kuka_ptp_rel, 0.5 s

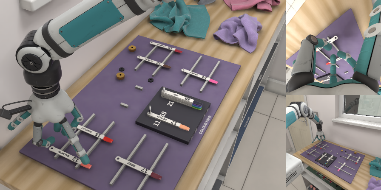R joints -20 72 52 2 56 114, 720 249 62, -1 2 -100, -8 -100 -2, 23, tips 0 -20 133, 112 -37 129, 11 15 132, -11 15 132, -113 -37 129. Torso joints 753. Base. Camera 301 686 713, 30 -68 -67, -92 -40 1

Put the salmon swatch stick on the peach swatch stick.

PTP_REL {A1 -0.79, A2 6.11, A3 -8.03, A4 -1.32, A5 2.48, A6 1.77}
